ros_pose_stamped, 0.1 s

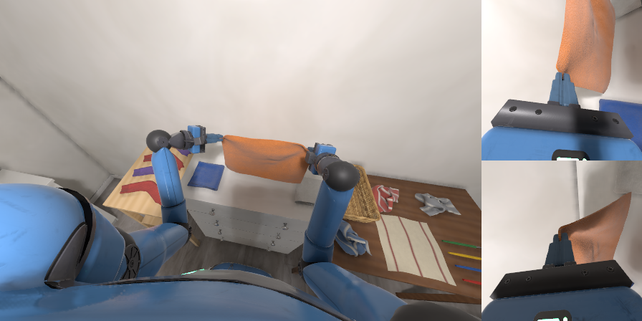R 557 -168 699, 84 7 -53, -53 0 -85, 3. L 558 198 697, 65 -64 -41, -53 0 -85, 2. Base. Head 11 52. Camera 106 15 1154, 61 12 -78, 20 -98 0
right_pose: {position: {x: 0.5566, y: -0.1684, z: 0.6991}, orientation: {x: -0.630, y: 0.607, z: -0.320, w: 0.364}}
right_gripper: {position: 0.0030}
left_pose: {position: {x: 0.5576, y: 0.1984, z: 0.6973}, orientation: {x: -0.466, y: 0.698, z: -0.532, w: 0.110}}
left_gripper: {position: 0.0025}
base: {forward: 0.0000, left: 0.0000, turn_left: 0.000}
head: {pan: 0.200, tilt: 0.900}

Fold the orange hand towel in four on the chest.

right_pose: {position: {x: 0.5553, y: -0.1685, z: 0.6998}, orientation: {x: -0.630, y: 0.606, z: -0.321, w: 0.365}}
right_gripper: {position: 0.0000}
left_pose: {position: {x: 0.5563, y: 0.1985, z: 0.6981}, orientation: {x: -0.465, y: 0.698, z: -0.533, w: 0.111}}
left_gripper: {position: 0.0000}
base: {forward: 0.0205, left: 0.0000, turn_left: 0.000}
